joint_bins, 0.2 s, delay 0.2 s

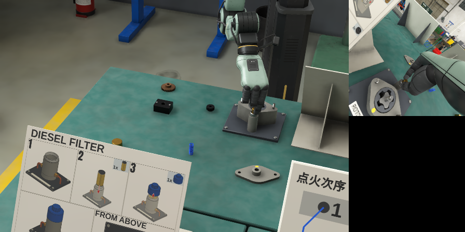R joints -91 -5 125 3 -81 -5, 41 447 97, 0 4 -100, -11 99 4, 1, tips 20 41 148, 22 69 150, 8 54 76, -13 51 68. Torso joints 727. Base. Camera 312 1957 1099, -1 -82 -57, -100 0 2

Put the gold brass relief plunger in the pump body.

128 128 128 128 128 128 8 128 127 128 128 129 128 128 128 128 128 128 128 128 128 128 128
